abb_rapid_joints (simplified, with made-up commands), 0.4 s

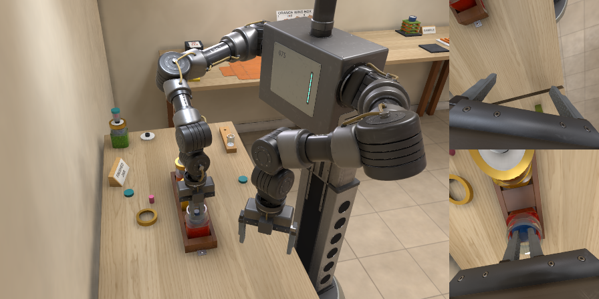R joints 87 -5 -117 83 -63 1 104, 478 11 970, 0 0 -100, -97 26 0, 17. L joints 111 44 -126 125 -64 1 -151, 430 311 1093, 0 0 -100, -68 73 0, 110. Torso joints 906. Base. Camera 858 826 1832, -42 -71 -57, -87 50 1
T_ROB_R: MoveAbsJ [87.3,-5.4,-116.6,83.1,-63.4,0.6,104.1], v10, fine, tool0;
T_ROB_R: g_MoveTo 16.9;
T_ROB_L: MoveAbsJ [111.3,44.1,-126.3,124.8,-64.2,0.8,-150.9], v10, fine, tool0;
T_ROB_L: g_MoveTo 110.0;
Set_torso [905.7];
Set_base [0.0,0.0,0.0];

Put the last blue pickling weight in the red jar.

T_ROB_R: MoveAbsJ [87.2,-5.7,-116.8,83.0,-63.5,0.2,104.4], v10, fine, tool0;
T_ROB_R: g_MoveTo 31.9;
T_ROB_L: MoveAbsJ [111.3,44.1,-126.3,124.8,-64.2,0.9,-151.0], v10, fine, tool0;
Set_base [0.1,0.0,0.0];
